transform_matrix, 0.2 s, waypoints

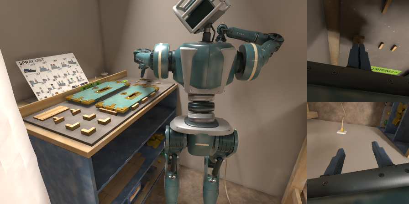R 359 -139 228, 0 0 -100, 0 100 0, 60. L 638 431 51, 8 24 -97, -94 35 1, 1. Base. Camera -906 136 461, 91 12 -39, 12 -99 -1
right matrix: -1.000 -0.003 -0.002 0.359 -0.003 1.000 -0.004 -0.139 0.002 -0.004 -1.000 0.228; gripper: 0.060
left matrix: -0.339 -0.937 0.082 0.638 -0.905 0.349 0.243 0.431 -0.257 0.008 -0.966 0.051; gripper: 0.001
base: 0.000 0.000 0.000

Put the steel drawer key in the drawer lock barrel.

left matrix: -0.177 -0.984 0.038 0.614 -0.950 0.181 0.254 0.434 -0.256 0.009 -0.967 0.095; gripper: 0.000
